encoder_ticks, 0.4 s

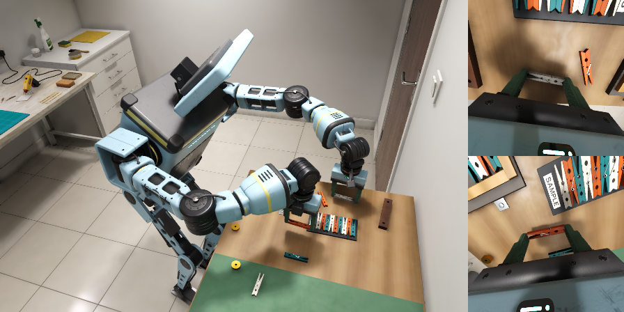R joints 121 15 -83 72 -92 97 -39, 593 -68 55, 0 0 -100, 99 12 0, 72. L joints 128 14 -107 50 -74 83 -51, 671 154 17, 0 -1 -100, -100 -9 0, 72. Torso joints 355. Base. Camera 858 -768 913, -46 64 -62, 84 54 -6
3422,2218,1102,2872,998,3147,1602,72,3500,2204,831,2615,1201,2988,1469,72,355,0,0,2048

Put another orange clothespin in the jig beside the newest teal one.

3427,2178,1120,2970,1018,3168,2190,67,3501,2205,830,2616,1201,2988,1469,66,355,0,0,2048
